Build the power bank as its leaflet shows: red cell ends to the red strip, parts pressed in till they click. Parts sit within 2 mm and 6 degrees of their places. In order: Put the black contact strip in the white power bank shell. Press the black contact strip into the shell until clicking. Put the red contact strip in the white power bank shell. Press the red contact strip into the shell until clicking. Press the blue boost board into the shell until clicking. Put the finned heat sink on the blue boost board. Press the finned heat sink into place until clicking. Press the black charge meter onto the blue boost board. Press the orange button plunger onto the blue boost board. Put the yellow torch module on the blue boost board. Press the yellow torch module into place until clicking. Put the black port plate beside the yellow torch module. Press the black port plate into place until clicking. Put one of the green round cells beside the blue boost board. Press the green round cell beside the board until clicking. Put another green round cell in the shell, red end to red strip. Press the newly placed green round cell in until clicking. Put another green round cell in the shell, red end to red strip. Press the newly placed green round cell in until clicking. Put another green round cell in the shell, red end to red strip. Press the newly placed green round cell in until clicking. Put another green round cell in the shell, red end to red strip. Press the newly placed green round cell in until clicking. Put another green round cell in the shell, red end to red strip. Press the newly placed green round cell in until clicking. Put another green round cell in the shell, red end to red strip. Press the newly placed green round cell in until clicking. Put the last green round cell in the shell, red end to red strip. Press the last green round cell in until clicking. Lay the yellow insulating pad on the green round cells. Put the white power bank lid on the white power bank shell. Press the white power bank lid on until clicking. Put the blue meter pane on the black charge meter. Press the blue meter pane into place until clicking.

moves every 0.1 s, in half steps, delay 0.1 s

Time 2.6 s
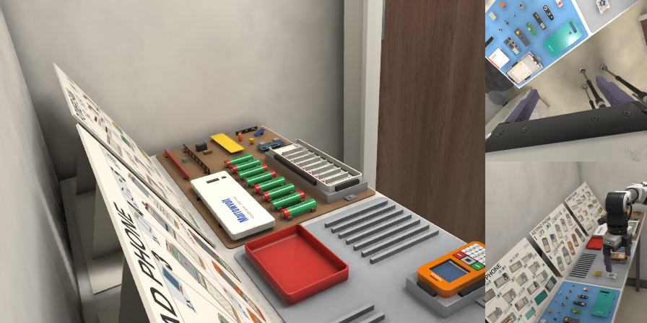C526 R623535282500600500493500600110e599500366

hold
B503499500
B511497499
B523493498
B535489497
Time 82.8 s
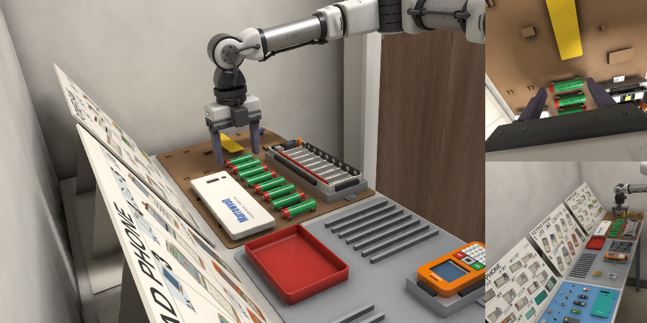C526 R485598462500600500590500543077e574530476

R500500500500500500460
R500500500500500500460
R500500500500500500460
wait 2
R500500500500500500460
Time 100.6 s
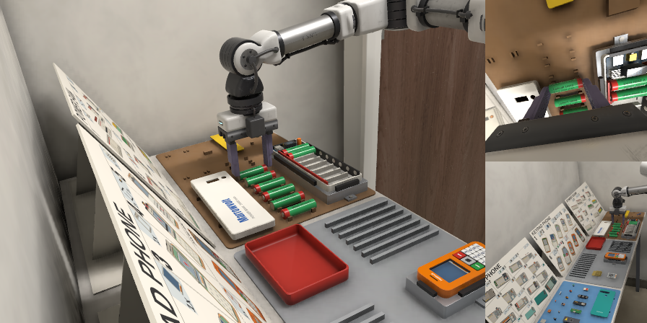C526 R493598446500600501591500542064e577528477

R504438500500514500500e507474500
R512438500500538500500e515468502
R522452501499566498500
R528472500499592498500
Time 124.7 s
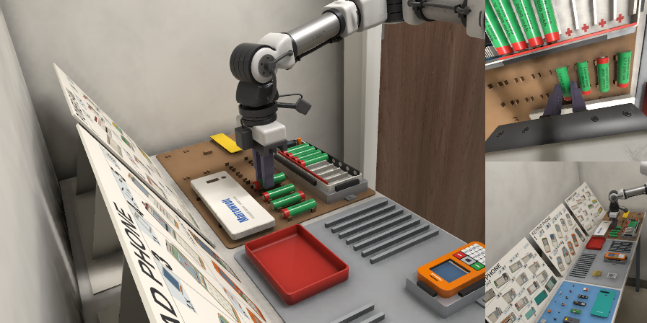C526 R498599430500600501543500410017e574524476

R500508500
R500506500500500500510
R500502500500500500508
hold
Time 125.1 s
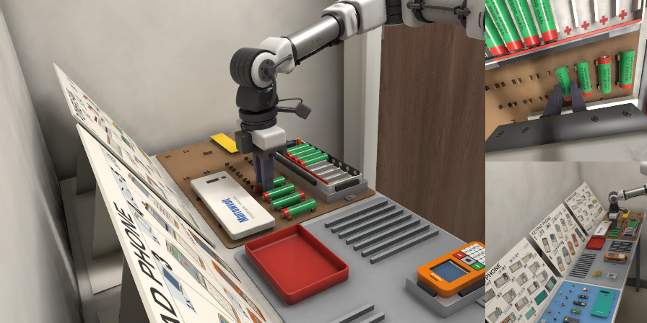C526 R498600429500600501542500409017e573525476

hold
R500498500
R500490500
R500480500
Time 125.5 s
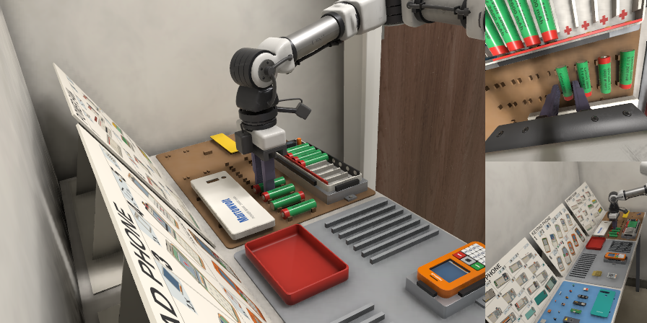C526 R498600429500600501542500409025e573525476

R500464500500506500500
R501454502500518500540
R501462502500546500540
R504482502500574500540
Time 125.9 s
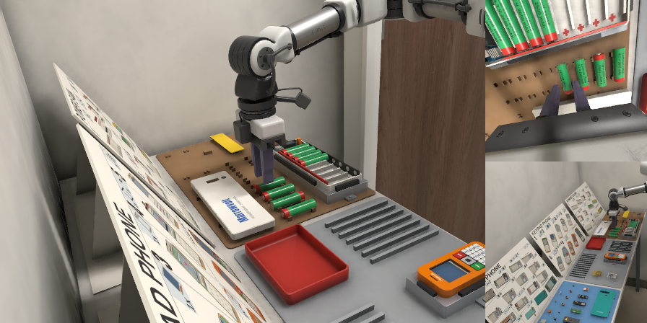C526 R498594429500600501538501407025e574522476

R504496502500598500540
R505500501500610500535e505496501
R505500501500616500500
R505500501500616500500
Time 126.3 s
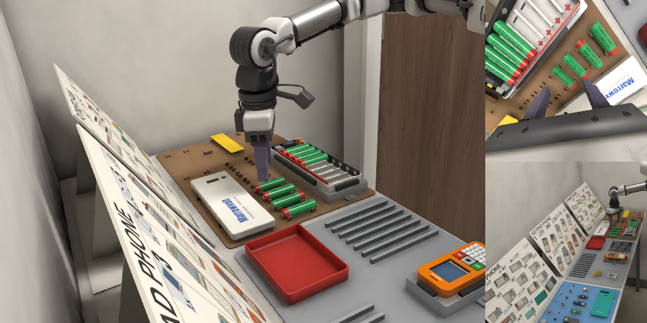C526 R499592430500600500477500403071e575519476

R504500502500606500500
R504500502500592500500e503500501
R503500501500564500500
R503500501500538500500
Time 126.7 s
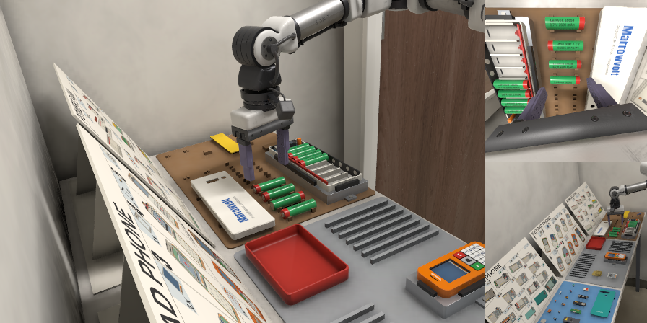C526 R500592430500600500418500443077e576518477

hold
R500500500
hold
hold
hold
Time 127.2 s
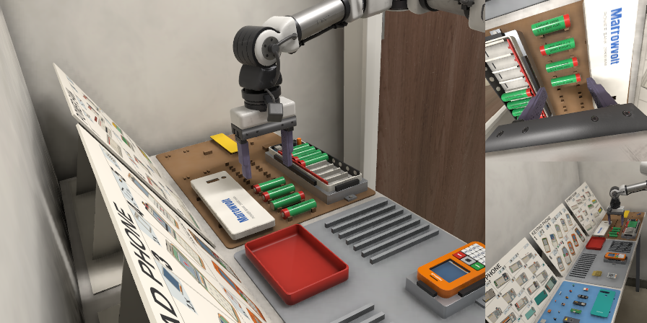C526 R500592430500600501409500458077e576518477

R500504500499502498500
R500510500
R500522500
R499532498500502500500
R499530498
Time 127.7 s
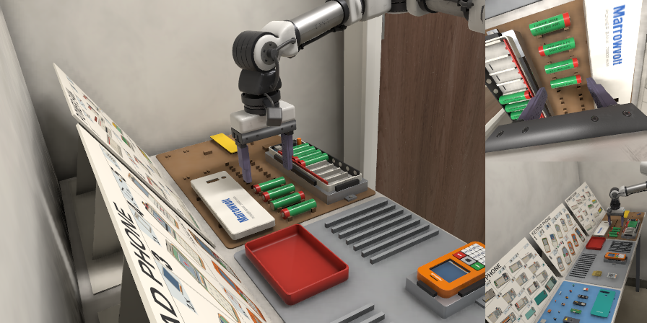C526 R500594430501600500409501458077e576519477

R500520500
R501510502
hold
hold
